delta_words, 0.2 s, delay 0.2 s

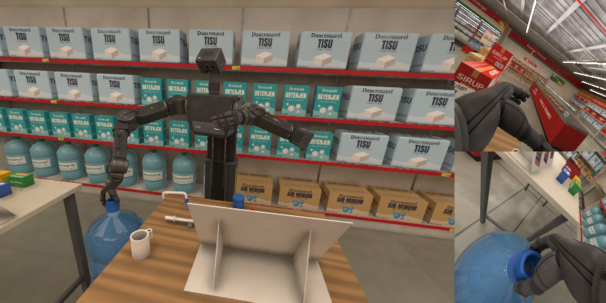R -513 560 870, 25 97 -6, -94 25 23, 54, tips 14 7 105, 21 73 105, 6 74 105, -8 36 47, -19 35 43. L -43 123 779, -97 17 -19, -17 13 98, 81, tips 13 10 103, 18 -89 104, 3 -89 105, -11 -90 102, -24 -88 86. Base. Camera 574, 1 30 95, 100 -5 0

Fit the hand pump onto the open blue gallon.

R right 2 up 1 cw 1 tipright 1 open 1t500498500i500501500m500501500r500500500l500500500 L right 0 tipaway 0 B500500500
